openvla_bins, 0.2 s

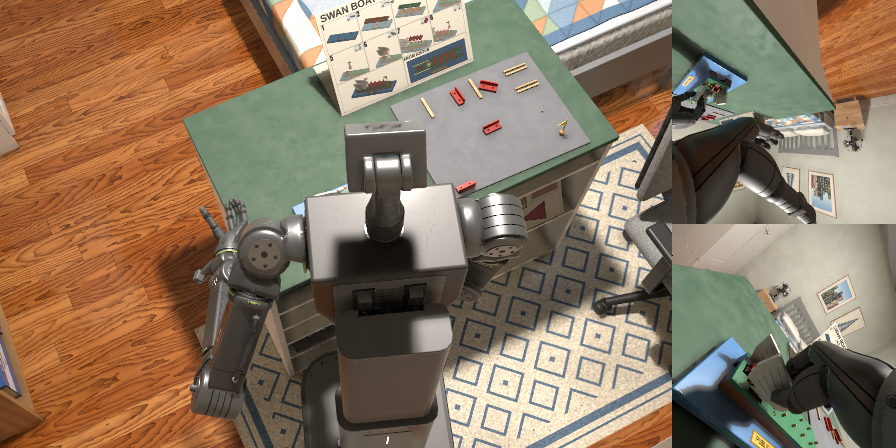R -8 -33 2002, 18 7 98, -38 -92 14, 1, tips 13 31 104, 20 44 106, 6 46 105, -9 36 47, -18 35 43. L -277 -38 1857, -47 -87 14, -50 14 -86, 81, tips 13 10 103, 18 -89 104, 3 -90 105, -11 -90 102, -24 -88 86. Base. Camera 1866, -3 -44 -90

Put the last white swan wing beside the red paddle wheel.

128 127 129 133 124 134 1 128 128 128 128 128 128 128 128 128 128 128 128 128 128 128 128 128 128 128 128 128 255 128 128 128 128 128 128 128 128 128 128 128 128 128 128 128 128 128 128
